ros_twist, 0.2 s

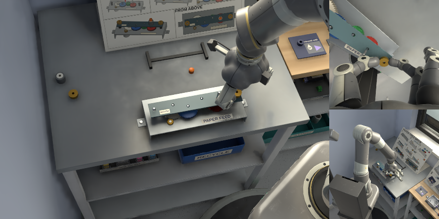R 394 -116 63, 1 -4 -100, 9 -100 4, 20, tips 0 -23 158, 30 107 170, 0 20 159, -30 108 170. Base. Camera 145 446 1004, 32 -37 -87, -71 -70 4

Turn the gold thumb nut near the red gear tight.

twist: {linear: {x: 0.001, y: 0.000, z: 0.002}, angular: {x: 0.01, y: 0.00, z: 0.17}}
gripper: {position: 0.022}
thumb: {thumb_x: 0.000, thumb_y: -0.022, thumb_z: 0.002}
index: {index_x: 0.000, index_y: 0.008, index_z: -0.007}
middle: {middle_x: 0.000, middle_y: 0.026, middle_z: 0.003}
ring: {ring_x: 0.000, ring_y: 0.009, ring_z: -0.007}
cmd_vel: {linear: {x: 0.000, y: 0.000}, angular: {z: 0.00}}
